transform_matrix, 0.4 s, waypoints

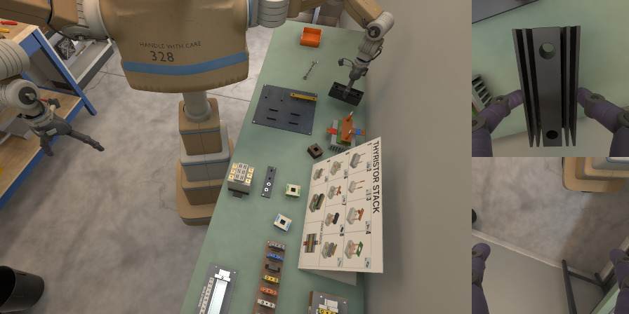R 314 -352 290, 0 0 -100, 0 100 0, 126, tips 0 -74 146, 0 74 147. L -8 687 102, 0 0 -100, -80 60 1, 52, tips 0 34 146, 0 -34 147. Base. Camera 773 87 918, -51 6 -86, 12 99 -1
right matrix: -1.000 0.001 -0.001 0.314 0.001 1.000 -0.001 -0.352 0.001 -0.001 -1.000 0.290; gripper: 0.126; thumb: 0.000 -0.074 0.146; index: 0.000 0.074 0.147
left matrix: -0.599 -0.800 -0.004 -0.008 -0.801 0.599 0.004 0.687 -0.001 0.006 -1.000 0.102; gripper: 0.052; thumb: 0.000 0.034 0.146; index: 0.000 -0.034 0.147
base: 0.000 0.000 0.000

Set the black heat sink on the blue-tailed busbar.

right matrix: -1.000 0.001 -0.001 0.313 0.001 1.000 0.001 -0.352 0.001 0.001 -1.000 0.290
left matrix: -0.914 -0.406 -0.003 0.047 -0.406 0.914 -0.003 0.645 0.004 -0.002 -1.000 0.165; gripper: 0.037; thumb: 0.000 0.015 0.141; index: 0.000 -0.006 0.139
